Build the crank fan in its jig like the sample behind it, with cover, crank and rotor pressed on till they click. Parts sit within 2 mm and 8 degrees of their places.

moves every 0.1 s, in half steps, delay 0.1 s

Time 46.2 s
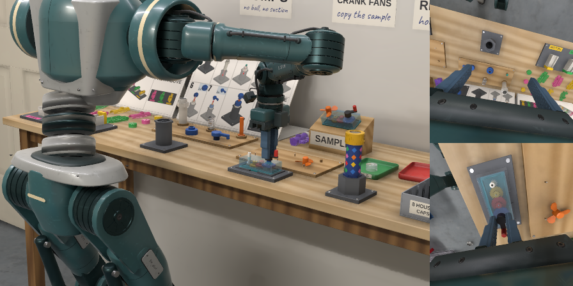C515 R537628692500600500565500576018e557550624 L456566768500600500423500564110e384529780

R502522499
hold
hold
R502510499500500503500
R503504497504500505500
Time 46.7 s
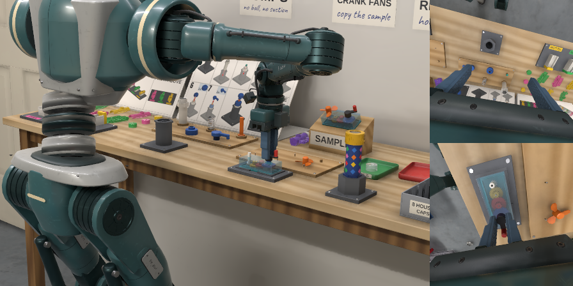C515 R537628692500600500564500576018e557550623 L455566768500600500423500564110e384529780

R503502497
R500502497501500502513
hold
hold
hold
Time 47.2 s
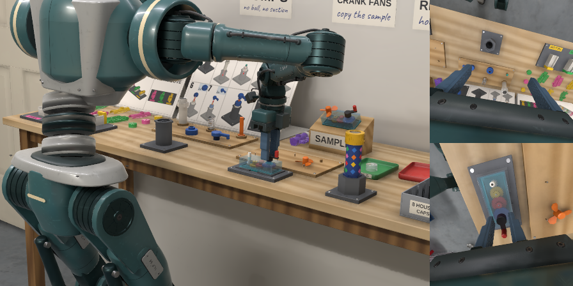C515 R537629691498600502564500576031e557550622 L456566768500600500423500564110e384529780

R500496500
R500484500
R501470502500500500497
R504460502
R511456507
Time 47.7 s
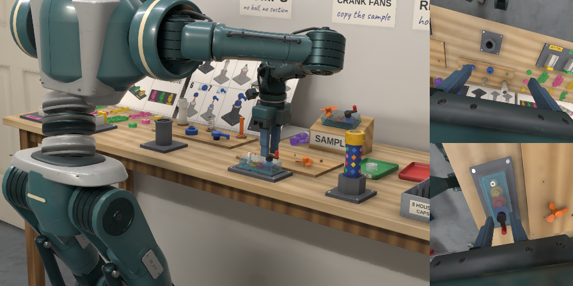C515 R538623692498600502564500576028e557549621 L456566768500600500423500564110e384529780

R535466526499500498500
R561482545
R576494557
R578502560499500498500e502496556
R573516556
